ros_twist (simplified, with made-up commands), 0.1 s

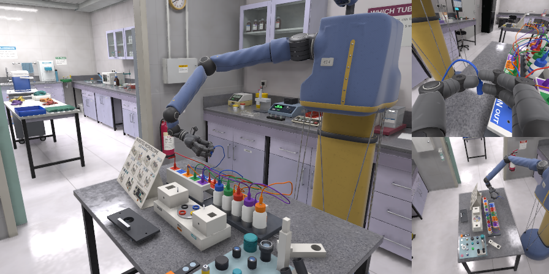R 555 -481 188, -26 89 -38, 96 27 -3, 1, tips 0 -14 158, 15 5 159, -15 14 161. Base. Camera 1669 499 690, -71 -65 -27, -68 74 -1

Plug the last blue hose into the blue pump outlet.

twist: {linear: {x: 0.033, y: -0.036, z: -0.003}, angular: {x: 0.23, y: 0.04, z: -0.49}}
gripper: {position: 0.000}
thumb: {thumb_x: 0.000, thumb_y: 0.000, thumb_z: 0.000}
index: {index_x: 0.000, index_y: 0.000, index_z: 0.000}
middle: {middle_x: 0.000, middle_y: 0.000, middle_z: 0.000}
cmd_vel: {linear: {x: 0.000, y: 0.000}, angular: {z: 0.00}}
